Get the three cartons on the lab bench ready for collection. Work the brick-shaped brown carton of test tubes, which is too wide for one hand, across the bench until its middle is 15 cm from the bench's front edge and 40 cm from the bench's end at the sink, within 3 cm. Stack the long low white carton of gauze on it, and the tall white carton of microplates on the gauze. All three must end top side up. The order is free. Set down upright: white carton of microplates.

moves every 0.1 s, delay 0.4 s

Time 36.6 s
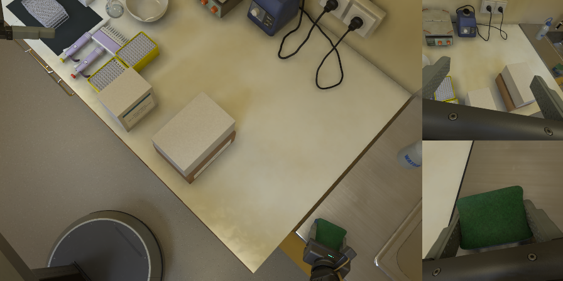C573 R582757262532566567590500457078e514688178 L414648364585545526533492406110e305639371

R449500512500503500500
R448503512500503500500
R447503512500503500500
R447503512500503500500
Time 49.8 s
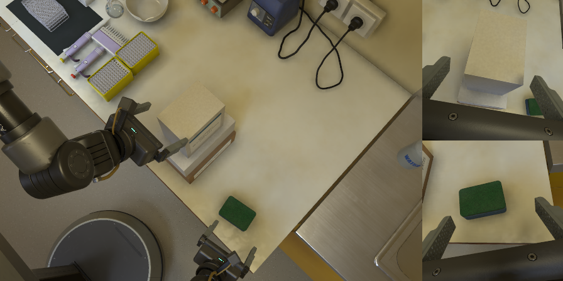C573 R514740258542567562583500444110e506687151 L470681316552567553572500430110e408595314

L500500500
hold
hold
hold
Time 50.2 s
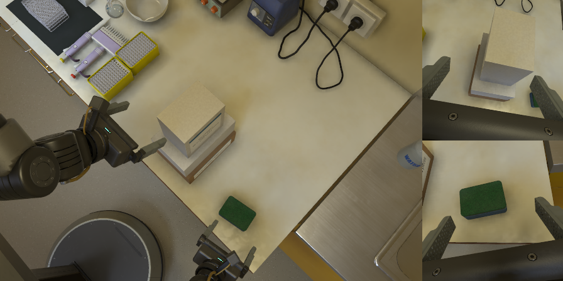C573 R514739258542567562583500444110e506687151 L461678315552567553572500430110e403587311

hold
hold
hold
hold
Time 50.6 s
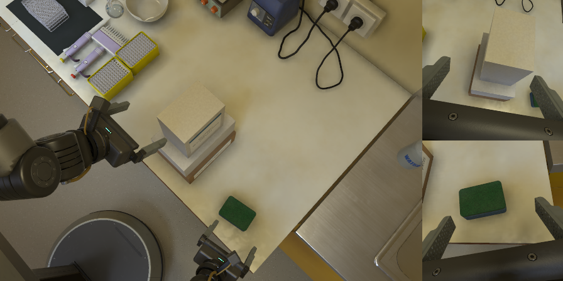C573 R514740258542567562583500444110e506687151 L461678315552567553572500431110e403587311

hold
hold
hold
hold
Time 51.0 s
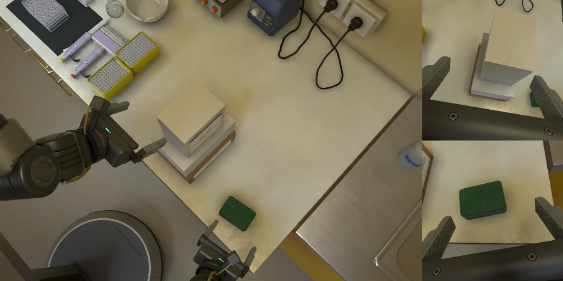C573 R514740258542567562583500444110e506687151 L461678315552567553572500431110e403587311

hold
hold
hold
hold
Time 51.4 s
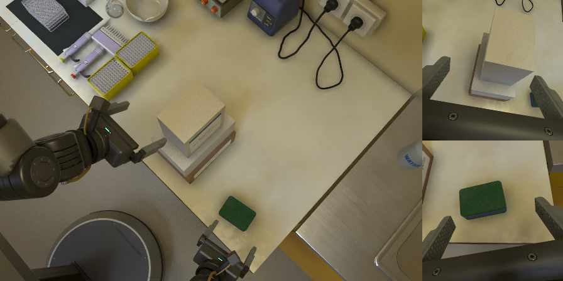C573 R514740258542567562583500444110e506687151 L461678315552567553572500431110e403587311

done
